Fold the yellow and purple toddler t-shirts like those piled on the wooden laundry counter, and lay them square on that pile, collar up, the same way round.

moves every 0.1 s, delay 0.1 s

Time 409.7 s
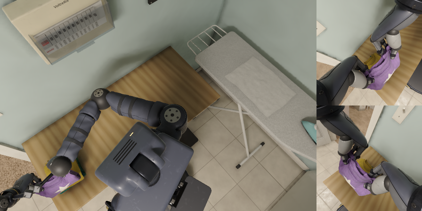C567 R391751271506596472420521556003t516535625i524553626m505552627r488547622l472549610e438711345 L371751257525596484523478405002t515465625i522449626m502447627r487452622l472451610e394705169

hold
hold
hold
hold
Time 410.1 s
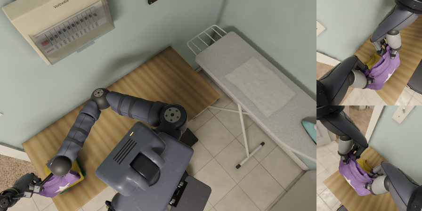C567 R391751271506596472420521556003t516535625i524553626m505552627r488547622l472549610e438711345 L371751258524596484523478405002t515465625i522449626m502447627r487452622l472451610e394705169

hold
hold
hold
hold
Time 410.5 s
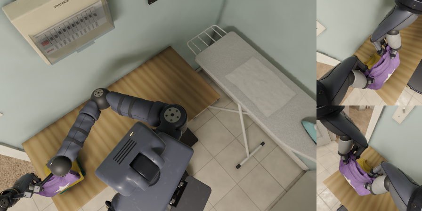C567 R391751271506596472420521556003t516535625i524553626m505552627r488547622l472549610e438711345 L371751258524596484523478405002t515465625i522449626m502447627r487452622l472451610e394705169

hold
hold
hold
hold
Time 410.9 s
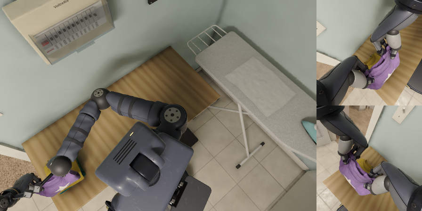C567 R391751271506596472420521556003t516535625i524553626m505552627r488547622l472549610e438711345 L371751258524596484523478405002t515465625i522449626m502447627r487452622l472451610e394705169

hold
hold
hold
R502508499498500499500e501499503 L502508498498499499500
R504517497496499497500e502499506 L504517496496499498500
